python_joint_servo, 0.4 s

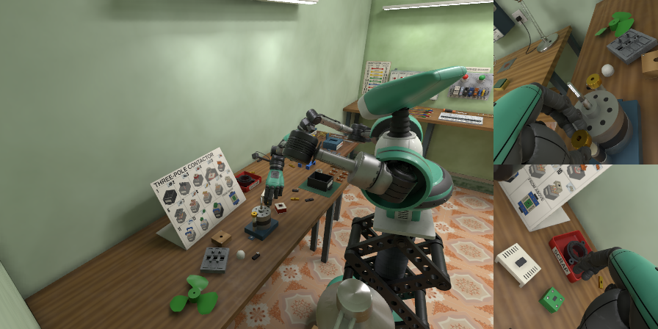R joints 60 55 -40 122 60 -84 32, 493 -170 1007, 1 0 -100, 94 34 0, 88, tips 15 -5 125, 24 98 125, 7 98 126, -10 40 66, -21 39 59. L joints 116 8 -126 82 103 -107 173, 486 131 918, 5 19 -98, 31 -94 -16, 17, tips 15 -31 124, 24 -63 125, 6 -63 125, -10 -40 62, -21 -39 56. Torso joints 242. Base. Camera 112 1028 1578, 42 -79 -44, -89 -45 -4
right.servo_j([1.039, 0.954, -0.693, 2.125, 1.040, -1.473, 0.553])
right.gripper.move(0.088)
right.move_thumb(0.015, -0.005, 0.125)
right.move_index(0.024, 0.098, 0.125)
right.move_middle(0.007, 0.098, 0.126)
right.move_ring(-0.010, 0.040, 0.066)
right.move_little(-0.021, 0.039, 0.059)
left.servo_j([2.017, 0.142, -2.199, 1.432, 1.790, -1.863, 3.012])
left.gripper.move(0.017)
left.move_thumb(0.015, -0.031, 0.124)
left.move_index(0.024, -0.063, 0.125)
left.move_middle(0.006, -0.063, 0.125)
left.move_ring(-0.010, -0.040, 0.062)
left.move_little(-0.021, -0.039, 0.056)
torso.move(0.242)
base.move(0.000, 0.000, 0.000)

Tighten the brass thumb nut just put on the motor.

right.servo_j([1.042, 0.951, -0.694, 2.125, 1.038, -1.475, 0.554])
right.move_little(-0.021, 0.040, 0.059)
left.servo_j([2.108, 0.200, -2.236, 1.697, 1.545, -1.730, 2.670])
left.gripper.move(0.003)
left.move_thumb(0.016, -0.044, 0.120)
left.move_index(0.023, -0.056, 0.123)
left.move_middle(0.006, -0.057, 0.123)
left.move_ring(-0.010, -0.040, 0.058)
left.move_little(-0.021, -0.040, 0.053)
